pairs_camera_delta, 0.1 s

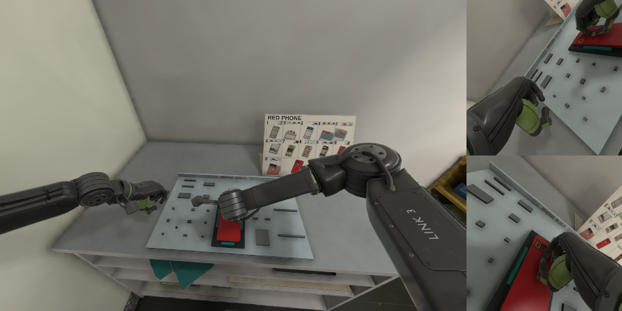R -7 212 591, -1 79 61, 9 -61 79, 1, tips 17 34 106, 18 57 108, 6 44 69, -10 41 61, -22 40 55. L -269 184 561, 0 79 61, -49 53 -69, 5, tips 17 -32 107, 18 -61 108, 6 -43 75, -10 -40 67, -21 -39 60. Base. Camera 559, 0 -79 -61

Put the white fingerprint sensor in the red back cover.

R: position x=+0 y=+1 z=-1 grip=+1 thumb thumb_x=+0 thumb_y=-1 thumb_z=+0 index index_x=+0 index_y=+1 index_z=+0 middle middle_x=+0 middle_y=+0 middle_z=+0 ring ring_x=+0 ring_y=+0 ring_z=+0 little little_x=+0 little_y=+0 little_z=+1 | L: position x=+0 y=+0 z=+0 grip=+1 thumb thumb_x=+0 thumb_y=+0 thumb_z=+0 index index_x=+0 index_y=+0 index_z=+0 middle middle_x=+0 middle_y=+0 middle_z=+0 ring ring_x=+0 ring_y=+0 ring_z=+0 little little_x=+0 little_y=+0 little_z=+0 | base forward=+0 left=+0 turn_left=+0.0
